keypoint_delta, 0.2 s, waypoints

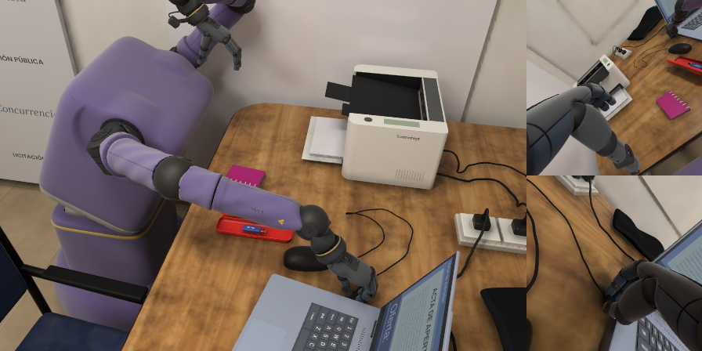R 198 826 646, 2 100 -10, 93 -6 -37, 9, tips 17 29 105, 26 53 106, 7 53 106. L -117 557 1200, 0 100 0, -98 0 19, 83, tips 17 11 104, 26 -92 107, 7 -92 107. Camera 844, 0 62 79, 100 0 0

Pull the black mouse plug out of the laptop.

R502500503507500496491501502t504529485i500477488m500488494 L500500500500500501500499501
